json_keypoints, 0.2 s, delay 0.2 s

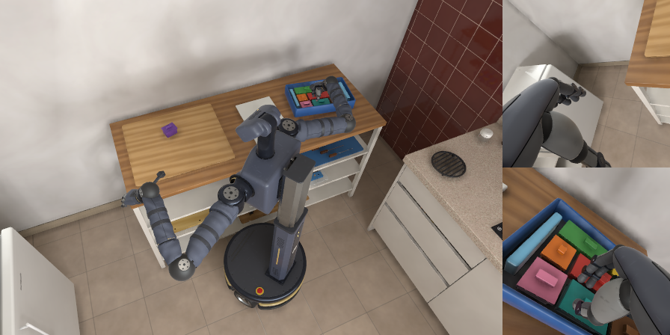R 152 -782 105, 2 0 -100, 74 -68 1, 24, tips 15 27 124, 23 66 126, 6 66 126, -10 40 65, -21 39 59. L 418 414 243, 0 0 -100, -99 -15 0, 96, tips 15 12 123, 21 -106 124, 4 -106 125, -13 -107 122, -28 -104 102. Base. Camera -410 842 1572, 32 -52 -79, -84 -54 1
{"right": {"points": [149.8, -781.2, 225.2, 135.5, -766.7, 104.9, 167.9, -796.4, 105.5], "thumb": [14.7, 27.3, 124.4], "index": [23.3, 66.1, 125.6], "middle": [5.9, 66.3, 125.7], "ring": [-9.8, 40.1, 64.9], "little": [-21.3, 39.4, 58.5]}, "left": {"points": [417.7, 413.4, 362.5, 360.7, 405.1, 242.3, 475.4, 422.5, 242.7], "thumb": [15.1, 12.0, 123.1], "index": [21.1, -105.7, 124.2], "middle": [4.0, -106.2, 125.3], "ring": [-12.6, -106.9, 121.5], "little": [-28.2, -104.4, 102.2]}, "base": [0.0, 0.0, 0.000]}

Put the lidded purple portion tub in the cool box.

{"right": {"points": [235.3, -691.0, 225.3, 220.3, -676.7, 105.2, 254.0, -703.9, 105.5], "thumb": [14.4, 27.5, 124.5], "index": [23.3, 66.0, 125.7], "ring": [-9.8, 40.2, 65.1], "little": [-21.4, 39.6, 59.1]}, "left": {"points": [417.8, 413.6, 362.4, 360.8, 405.2, 242.2, 475.5, 422.6, 242.6]}}
